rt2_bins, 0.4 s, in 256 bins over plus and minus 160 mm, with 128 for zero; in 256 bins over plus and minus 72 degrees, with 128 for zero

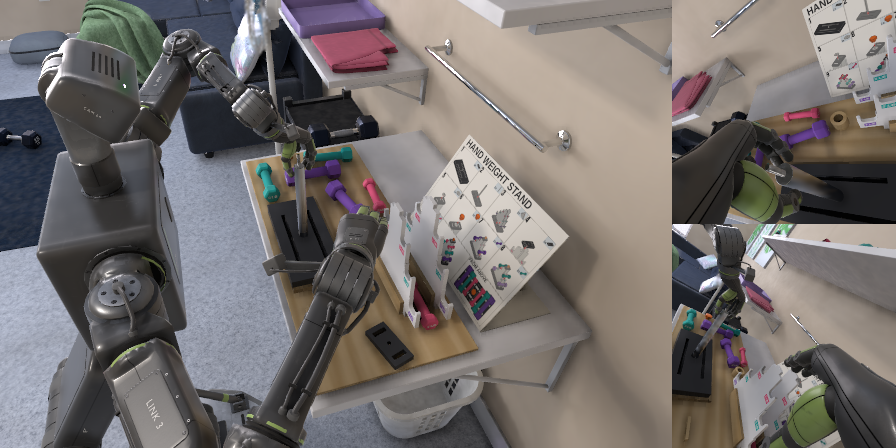R 401 -159 357, 23 41 -88, 42 78 47, 96, tips 15 -12 123, 21 106 124, 4 106 125, -13 107 122, -28 104 102. L 399 248 262, 0 -1 -100, -87 -50 0, 33, tips 15 -23 124, 24 -71 125, 6 -70 125, -10 -40 66, -22 -39 59. Base. Camera 196 -733 953, 22 72 -66, 96 -29 -1

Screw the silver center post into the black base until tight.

0 128 127 128 128 128 128 0 128 128 128 128 128 128 128 128 128 128 128 128 128 128 128 128 127 128 128 128 202 236 128 127 128 127 130 128 128 130 128 128 128 128 128 128 128 128 128 128
